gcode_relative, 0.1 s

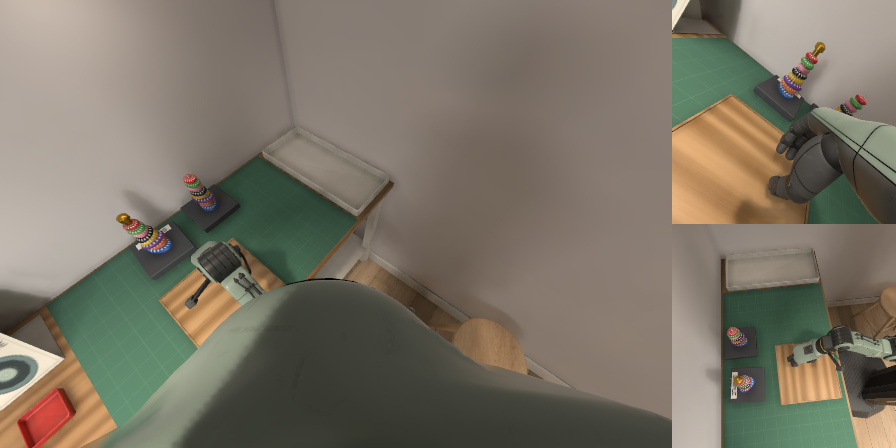R 410 309 73, 0 0 -100, 71 70 0, 38, tips 19 28 149, 30 85 150, 8 85 150, -13 49 79. Base. Camera 99 -8 780, 53 -7 -84, -13 -99 0

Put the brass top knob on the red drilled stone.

G91 G1 X5.2 Y-14.1 Z0.2 A0.0 B0.0 C-1.4 S37.7
